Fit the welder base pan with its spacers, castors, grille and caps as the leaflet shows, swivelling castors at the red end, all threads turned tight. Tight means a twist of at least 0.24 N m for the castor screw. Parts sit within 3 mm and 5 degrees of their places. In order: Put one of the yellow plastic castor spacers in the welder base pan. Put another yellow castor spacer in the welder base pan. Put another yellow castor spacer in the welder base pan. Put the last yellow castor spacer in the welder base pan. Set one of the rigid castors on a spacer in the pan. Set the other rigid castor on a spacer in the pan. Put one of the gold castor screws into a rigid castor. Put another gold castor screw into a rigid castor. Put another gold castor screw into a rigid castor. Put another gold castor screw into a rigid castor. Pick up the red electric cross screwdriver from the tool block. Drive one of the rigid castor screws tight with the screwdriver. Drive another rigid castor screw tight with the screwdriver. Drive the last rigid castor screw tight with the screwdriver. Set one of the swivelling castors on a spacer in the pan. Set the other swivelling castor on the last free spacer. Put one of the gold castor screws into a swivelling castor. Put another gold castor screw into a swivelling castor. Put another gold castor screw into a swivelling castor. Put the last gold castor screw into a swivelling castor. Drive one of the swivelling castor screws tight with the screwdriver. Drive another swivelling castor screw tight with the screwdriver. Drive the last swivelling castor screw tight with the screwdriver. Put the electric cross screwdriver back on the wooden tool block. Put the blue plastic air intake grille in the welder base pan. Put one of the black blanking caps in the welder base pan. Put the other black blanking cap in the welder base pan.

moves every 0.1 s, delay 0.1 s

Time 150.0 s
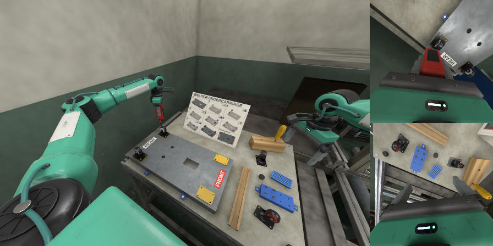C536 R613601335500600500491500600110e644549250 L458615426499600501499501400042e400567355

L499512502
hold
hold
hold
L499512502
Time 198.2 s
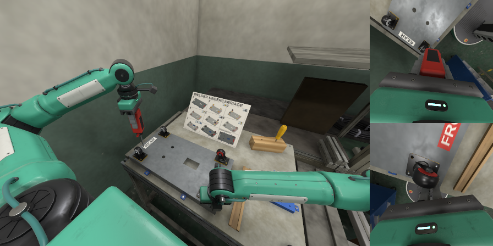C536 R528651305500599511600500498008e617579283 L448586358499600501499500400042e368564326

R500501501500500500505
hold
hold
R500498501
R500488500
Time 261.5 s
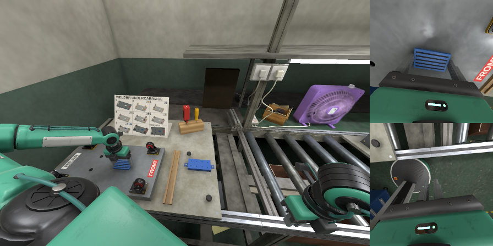C536 R580621282500600500600500501013e653560230 L413653355500600500600500491089e354555303

L500502501
hold
hold
L499507501
L499512501
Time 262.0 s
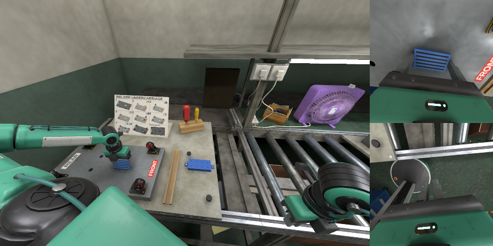C536 R580620282500600500600500501013e653560230 L413653355500600500600500491089e354555303

L499513501
hold
hold
L499506501
L499501501
hold
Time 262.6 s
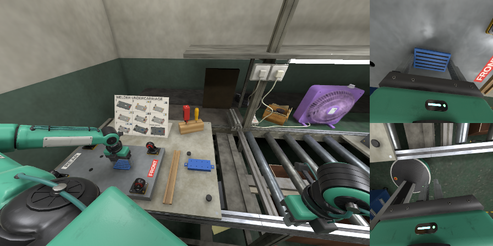C536 R580621283500600500600500501013e653561231 L413654356500600500600500491089e354555303

L500500501
hold
hold
hold
L500502501
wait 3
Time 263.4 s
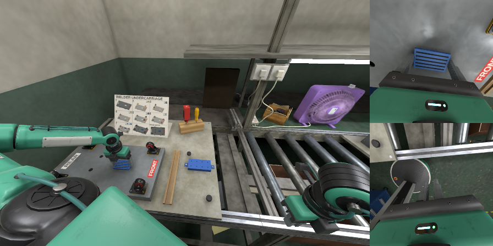C536 R580620282500600500600500501013e653560230 L413654355500600500600500491089e354554303

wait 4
L500502502500500500513
hold
L499502501
hold
L499499501
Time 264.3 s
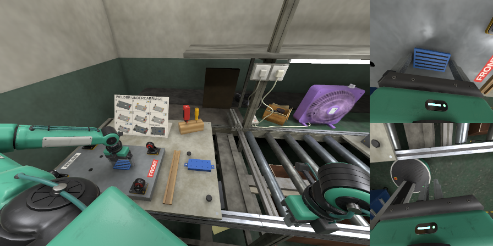C536 R580620282500600500600500501013e653560230 L413654355500600501600500491102e354554303

L499489502499500500500
L503480501
L518478500
L535483499
L548493499
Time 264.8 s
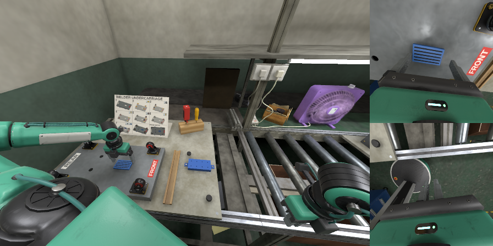C536 R580620282500600500600500501013e653560230 L416646355500600500600500491102e354554301

L554502499500500499460
L555507499500500499460
L555508500499500500460
R499501501 L556507504499500500467
L555507508
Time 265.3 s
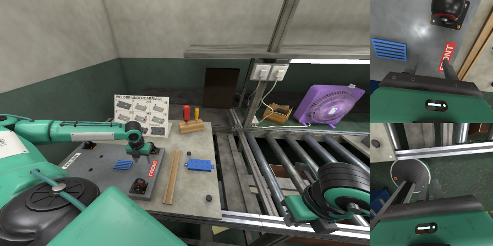C536 R580620282500600500600500501013e653560230 L446646354500600499600500491052e362565320

L554507513
L554508516e541525543
L552508520
L551507524
L549507527
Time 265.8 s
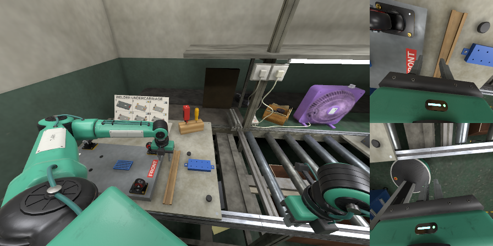C536 R580621282500600500600500501013e653560230 L474649361500600499600500491044e381580343

L547507530
L546507533
L544506533e547509523
L540506531e542505519
L533505526
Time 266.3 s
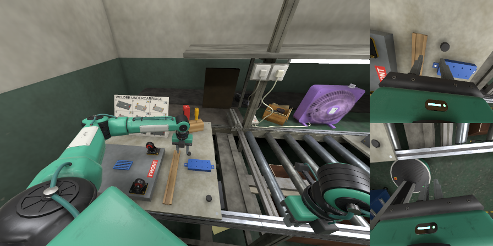C536 R579620282500600500600500501013e652560230 L498651377499600499600500491044e405589357

L518504515
hold
hold
hold
hold
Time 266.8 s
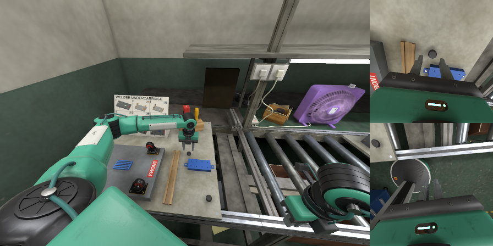C536 R579620282500600500600500501013e652560230 L504652382500600500600500491044e414590360

L500504502
L501512502
L503521502
L503526501
L501525501
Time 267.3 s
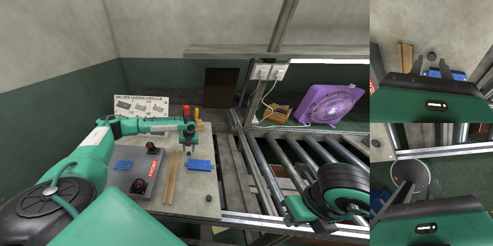C536 R579620282500600500600500501013e652560230 L505657382500600500600500491044e415592360

L500516501
L500508502
L500502502
L500502502500500500472
hold
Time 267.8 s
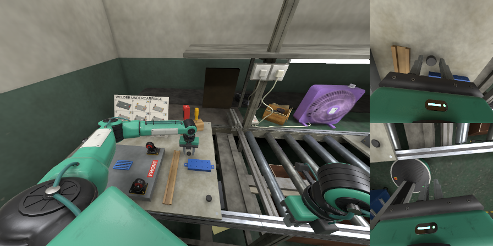C536 R579620282500600500600500501013e652560230 L505662382500600500600500491044e416595360

hold
hold
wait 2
L499491501
L497480500
L484474496
